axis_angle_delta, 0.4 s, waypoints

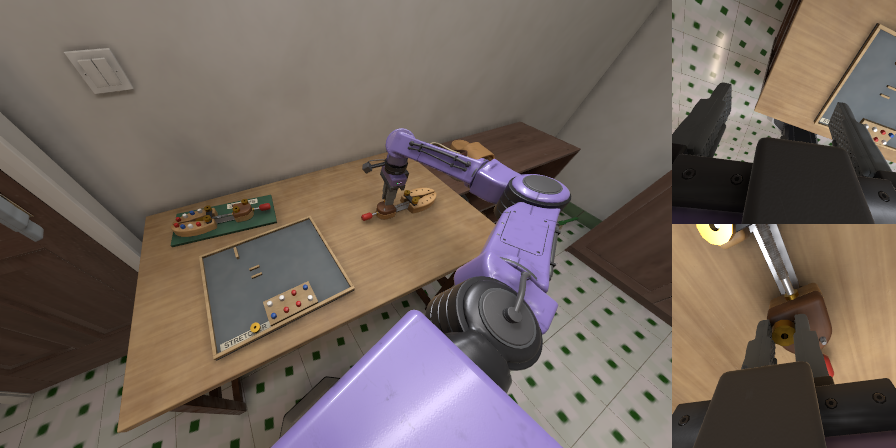R 453 -563 60, 0 0 -100, -89 46 0, 22. L 600 240 317, 0 0 -100, 0 -100 0, 94. Base. Head -39 49. Camera 111 -49 597, 51 -41 -75, -63 -78 0

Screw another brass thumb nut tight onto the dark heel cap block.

right position: 0.0 0.0 -0.1; rotation: 0.06 0.02 1.00 0.4; gripper: 3.7
left position: 0.0 0.0 0.0
base: 0.0 0.0 0.0
head: 0.7 -0.1
